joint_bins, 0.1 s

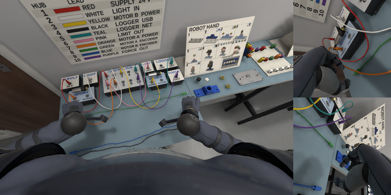R joints 1 38 -54 138 -30 -105 42, 334 -223 103, 8 -51 -86, 100 1 9, 14, tips 14 26 124, 15 67 125, 6 44 74, -10 41 66, -21 39 59. L joints -13 57 -35 142 -13 -102 58, 298 344 102, -11 48 -87, -97 -25 -2, 13, tips 15 -27 124, 15 -67 125, 7 -43 74, -10 -40 66, -21 -39 60. Torso joints 775. Base. Head 0 63. Camera 113 0 666, 45 0 -89, 0 -100 0

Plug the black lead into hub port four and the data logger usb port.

119 125 126 127 114 129 117 36 128 128 128 128 128 128 128 128 128 128 128 128 128 128 128 117 134 122 128 115 125 133 35 128 128 128 128 128 128 128 128 128 128 128 128 128 128 128 128 128 128 128 128 128
